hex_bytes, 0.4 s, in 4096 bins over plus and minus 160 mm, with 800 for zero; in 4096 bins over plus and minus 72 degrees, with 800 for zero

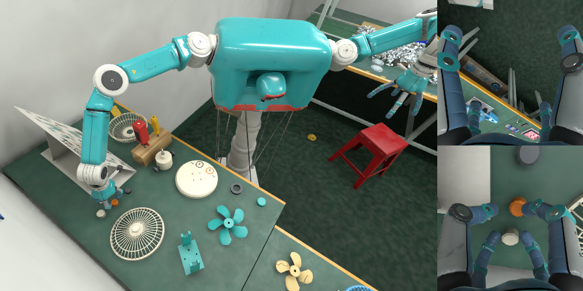R -366 851 391, -7 100 4, 29 6 -95, 41, tips 0 -27 123, 27 0 123, 0 27 123, -27 0 123. L 644 474 605, 0 100 1, 55 0 84, 126, tips 0 73 123, 73 0 123, 0 -73 123, -73 0 123. Base. Camera 901, 6 78 63, 100 -8 0

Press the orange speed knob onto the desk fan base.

88A8259507B183E800AAA800800800800800800800800800800800800800800800800800800000800800800800800800800800800800800800800800800
